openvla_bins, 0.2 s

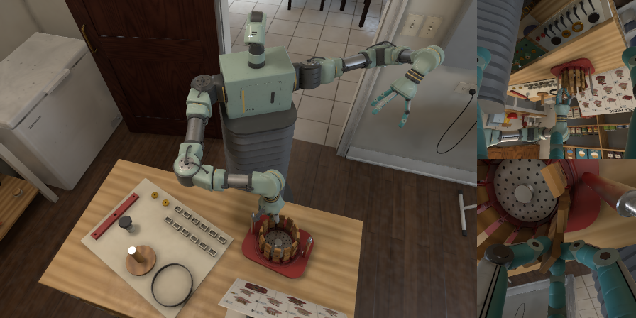R 131 218 1218, 11 58 81, -34 -74 58, 5, tips 0 -15 147, 4 6 143, -7 6 144. L 574 -183 1231, -45 74 50, 82 56 -8, 142, tips 0 82 147, 71 -41 147, -71 -41 147. Base. Camera 1279, -4 -58 -81

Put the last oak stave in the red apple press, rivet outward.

128 129 130 128 128 128 1 128 128 128 128 128 128 128 128 128 128 128 128 128 128 128 255 128 128 128 128 128 128 128 128 128 128 128 128
